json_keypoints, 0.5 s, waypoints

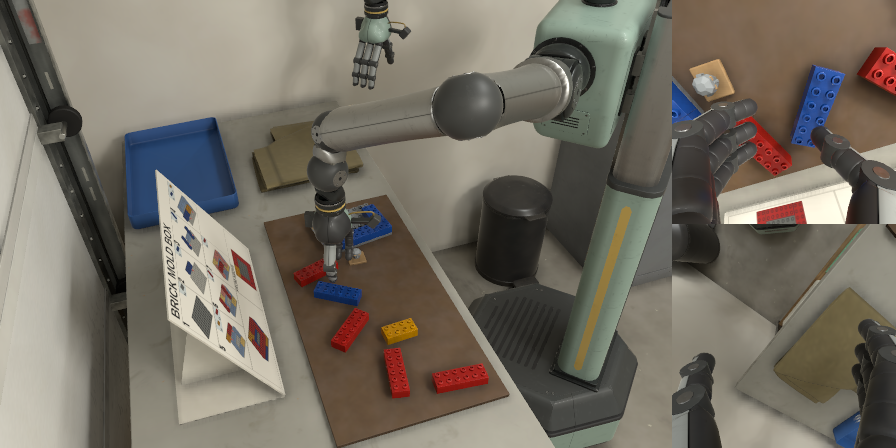R 559 24 233, 0 0 -100, 0 100 0, 126, tips 0 -75 145, 23 74 147, 0 74 147, -23 74 147. L 367 564 69, -1 1 -100, -38 92 1, 50, tips 0 34 144, 23 -33 147, 0 -33 147, -23 -33 147. Base. Camera -160 1326 938, 43 -64 -64, -85 -52 -6
{"right": {"points": [559.7, 23.9, 353.1, 559.4, -49.4, 233.3, 559.4, 96.7, 233.0], "thumb": [0.0, -75.3, 145.1], "index": [23.0, 73.6, 146.7], "middle": [0.0, 73.6, 146.7], "ring": [-23.0, 73.6, 146.7]}, "left": {"points": [367.9, 562.9, 188.9, 353.3, 596.1, 69.3, 379.9, 531.7, 68.5], "thumb": [0.0, 34.3, 144.5], "index": [23.0, -32.8, 146.7], "middle": [0.0, -33.1, 146.7], "ring": [-23.0, -33.1, 146.6]}, "base": [0.0, 0.0, 0.000]}

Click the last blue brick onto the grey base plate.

{"right": {"points": [559.2, 23.0, 353.7, 558.8, -50.4, 233.9, 558.9, 95.7, 233.5]}, "left": {"points": [342.5, 592.9, 174.9, 333.6, 627.5, 55.1, 349.6, 558.7, 54.8], "thumb": [0.0, 34.6, 144.5], "index": [23.0, -32.9, 146.7], "middle": [0.0, -33.0, 146.8], "ring": [-23.0, -34.1, 147.0]}, "base": [0.2, 0.0, 0.000]}
